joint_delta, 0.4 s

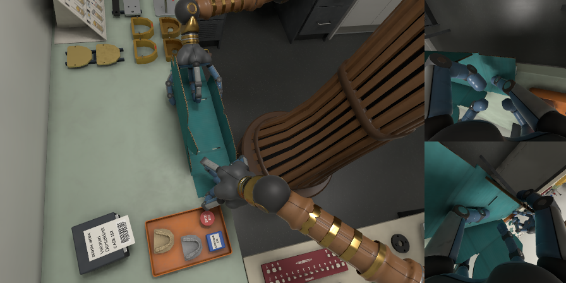R joints 65 31 -83 94 81 -78 -72, 608 -78 882, -1 80 -60, -1 60 80, 31, tips 0 -30 178, 80 -5 184, 0 20 179, -85 -1 179. L joints 71 68 -116 112 65 -51 -2, 595 225 858, 22 -38 -90, -60 67 -43, 13, tips 0 -1 178, 35 0 132, 0 -34 132, -34 0 132. Torso joints 439. Base. Camera 744 397 1624, -19 -37 -91, -97 20 12

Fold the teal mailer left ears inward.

R499494504485515501482510t500490501i497501500m500500500r502504500 L502500499501499499500515t500515507i500500500m500500500r500500500 T499 B500500500
